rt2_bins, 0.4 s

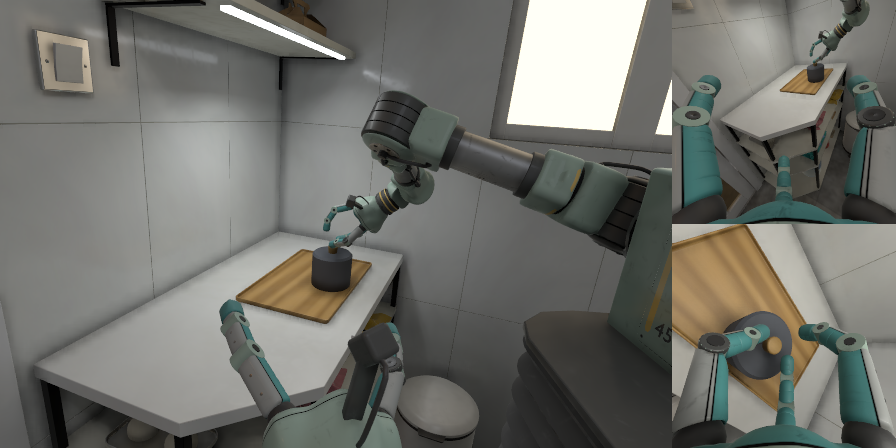R 475 -598 893, 73 -19 -65, 2 -95 31, 41, tips 0 -27 146, 24 14 146, -24 19 147. L 483 35 981, 26 -96 -7, -91 -27 30, 142, tips 0 82 147, 71 -41 147, -71 -41 147. Base. Camera 459 324 1202, 1 -96 -29, -100 -4 7

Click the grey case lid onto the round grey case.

0 71 143 156 128 128 128 175 128 127 129 128 128 129 129 125 128 128 128 128 128 128 128 0 128 128 128 128 128 128 128 128 128 128 128 128
